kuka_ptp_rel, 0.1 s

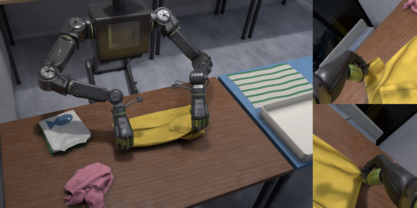R joints 78 37 -93 99 -142 66 -104, 571 -125 45, 8 1 -100, 100 0 8, 0, tips 16 40 122, 21 56 125, 4 54 124, -13 52 121, -28 54 110. L joints 51 32 -39 93 39 -73 21, 606 172 95, 11 -3 -99, -96 27 -11, 0, tips 16 -43 122, 21 -57 124, 4 -56 124, -12 -54 122, -27 -56 109. Torso joints 335. Base. Camera 1447 -396 1138, -67 30 -68, 36 93 6

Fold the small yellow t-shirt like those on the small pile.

R: PTP_REL {A1 -0.06, A2 0.33, A3 -0.07, A4 1.07, A5 -0.71, A6 0.47, A7 0.64}
L: PTP_REL {A1 -0.83, A2 0.56, A3 0.06, A4 2.96, A5 -1.88, A6 -1.76, A7 2.88}
